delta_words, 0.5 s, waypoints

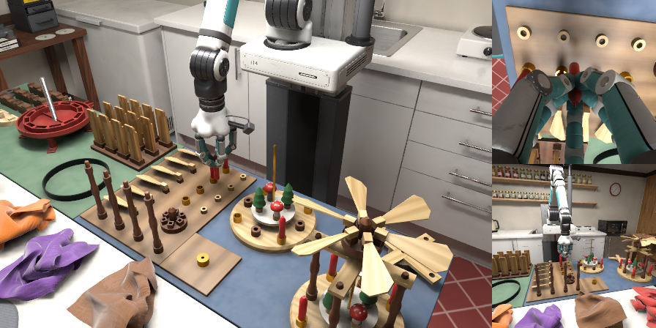R -87 567 838, 0 100 0, -99 0 -11, 8, tips 0 -10 147, 11 -3 147, 7 10 146, -7 11 147, -11 -3 146. Base. Camera 1509, -1 57 82, 100 2 0

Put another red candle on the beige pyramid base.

R right 130 up 9 away 13 tipaway 0 open 16t500525482i467511472m480472472r519471472l531510473 B500500500
